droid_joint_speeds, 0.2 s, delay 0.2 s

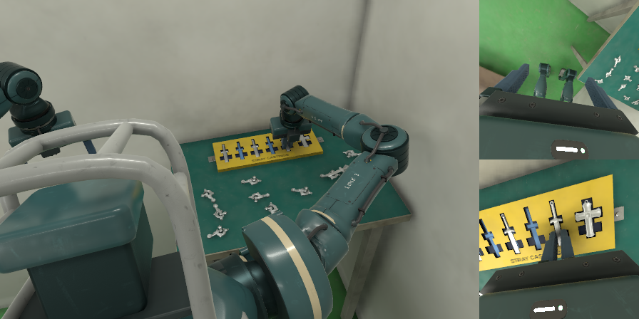R joints 105 71 -115 79 -90 65 24, 516 -522 24, 26 -8 -96, -28 -96 0, 9. L joints 125 18 -101 80 123 -97 61, 457 57 262, 0 0 -100, 0 -100 0, 110. Torso joints 258. Base. Camera -193 -57 773, 67 -28 -69, -45 -89 -7

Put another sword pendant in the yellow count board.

[-0.02, -0.01, 0.01, -0.05, 0.06, 0.00, -0.05, 0.79, 0.00, 0.00, 0.00, 0.00, 0.00, 0.00, 0.00, 0.00, 0.000, 0.000, 0.000, 0.00]
